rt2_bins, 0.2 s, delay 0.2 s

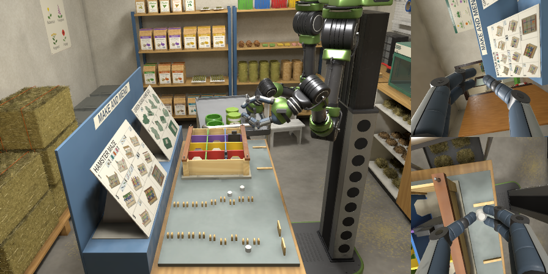R 355 -105 1015, -10 -23 -97, -99 11 8, 10, tips 0 -13 144, 12 15 146, -12 14 146. L 478 510 1322, 99 -16 0, 5 33 -94, 12, tips 0 15 145, 12 -14 147, -12 -14 147. Base. Camera 598 1597 1710, 2 -91 -40, -100 0 -4

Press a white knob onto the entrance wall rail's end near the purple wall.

0 145 108 124 128 127 116 255 128 128 128 128 128 128 128 128 128 128 128 128 128 128 128 230 128 128 128 128 128 128 128 128 128 128 128 128
